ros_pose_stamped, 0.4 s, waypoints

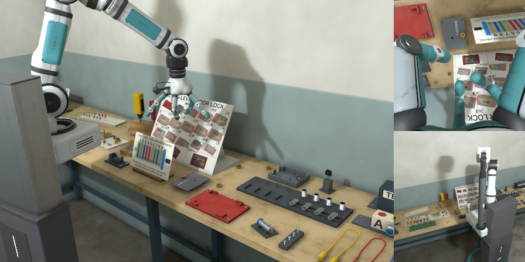R 415 -265 284, 0 1 -100, 94 33 0, 43, tips 0 -34 136, 113 -37 129, 16 22 133, -16 22 133, -113 -37 129. Base. Camera -734 -1103 750, 78 52 -35, 54 -84 -5
pose: {position: {x: 0.4154, y: -0.2649, z: 0.2840}, orientation: {x: -0.579, y: -0.815, z: -0.002, w: 0.002}}
gripper: {position: 0.0431}
thumb: {thumb_x: 0.0000, thumb_y: -0.0345, thumb_z: 0.1365}
index: {index_x: 0.1126, index_y: -0.0367, index_z: 0.1287}
middle: {middle_x: 0.0158, middle_y: 0.0219, middle_z: 0.1329}
ring: {ring_x: -0.0158, ring_y: 0.0222, ring_z: 0.1329}
little: {little_x: -0.1126, little_y: -0.0367, little_z: 0.1287}
base: {forward: 0.0000, left: 0.0000, turn_left: 0.000}

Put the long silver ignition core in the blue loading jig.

pose: {position: {x: 0.3912, y: -0.3271, z: 0.2839}, orientation: {x: -0.717, y: -0.697, z: -0.001, w: 0.000}}
gripper: {position: 0.0376}
thumb: {thumb_x: 0.0000, thumb_y: -0.0314, thumb_z: 0.1336}
index: {index_x: 0.1126, index_y: -0.0367, index_z: 0.1297}
middle: {middle_x: 0.0141, middle_y: 0.0192, middle_z: 0.1325}
ring: {ring_x: -0.0141, ring_y: 0.0195, ring_z: 0.1325}
little: {little_x: -0.1126, little_y: -0.0367, little_z: 0.1297}
base: {forward: 0.0000, left: 0.0003, turn_left: 0.000}
